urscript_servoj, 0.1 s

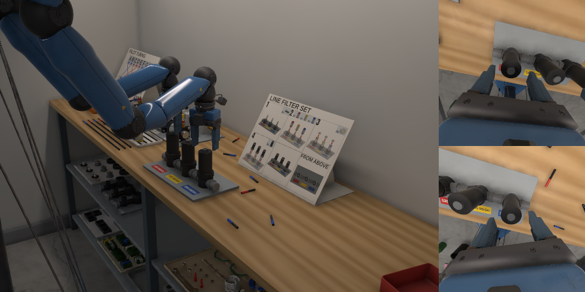R joints -12 27 83 0 -110 167, 579 -106 166, 0 0 -100, 42 -91 0, 69. L joints -12 27 83 0 -110 -167, 579 114 168, 0 0 -100, 2 -100 0, 68. Torso joints 817. Base. Camera -235 -1323 711, 54 76 -35, 81 -58 0
servoj([-0.2165, 0.4781, 1.4401, -0.0011, -1.9181, 2.9228]) # right
rq_move(68) # right
servoj([-0.2022, 0.4710, 1.4570, -0.0007, -1.9234, -2.9218]) # left
rq_move(71) # left
set_torso([0.817])
set_base([0.000, 0.000, 0.0000])

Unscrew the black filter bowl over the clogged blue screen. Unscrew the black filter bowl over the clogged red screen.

servoj([-0.2169, 0.4562, 1.3583, 0.0001, -1.8127, 2.9241]) # right
rq_move(71) # right
servoj([-0.2020, 0.4497, 1.3704, -0.0016, -1.8173, -2.9217]) # left
set_base([0.000, 0.000, -0.0003])
